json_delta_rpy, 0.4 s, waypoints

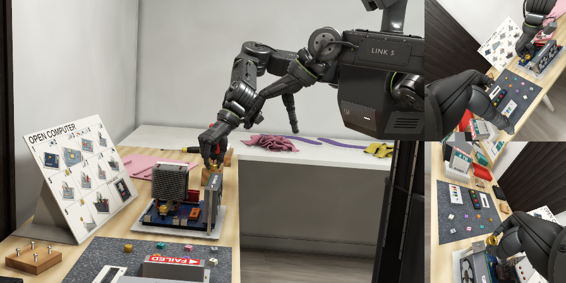R 564 67 203, 0 1 -100, 90 43 0, 8, tips 13 25 104, 13 53 105, 6 38 53, -9 36 47, -18 35 43. L 494 295 351, 0 0 -100, -87 50 0, 81, tips 13 10 103, 18 -89 104, 3 -90 105, -11 -90 102, -24 -88 86. Base. Camera 844 1241 513, -22 -95 -20, -97 21 6

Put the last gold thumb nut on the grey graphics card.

{"right": {"position": {"x": -0.1, "y": 5.4, "z": -16.1}, "rotation": {"roll": -0.6, "pitch": -0.4, "yaw": 0.5}, "grip": 0.00, "thumb": {"thumb_x": 1.9, "thumb_y": 15.2, "thumb_z": -4.8}, "index": {"index_x": 2.1, "index_y": -14.5, "index_z": -5.3}, "middle": {"middle_x": 0.0, "middle_y": 0.0, "middle_z": -0.1}, "ring": {"ring_x": -0.2, "ring_y": 0.2, "ring_z": -0.3}, "little": {"little_x": 0.3, "little_y": 0.0, "little_z": 0.0}}, "left": {"position": {"x": 0.1, "y": -0.1, "z": -0.1}, "rotation": {"roll": 0.0, "pitch": 0.1, "yaw": 0.0}}, "base": {"forward": 0.1, "left": -0.1, "turn_left": 0.0}}
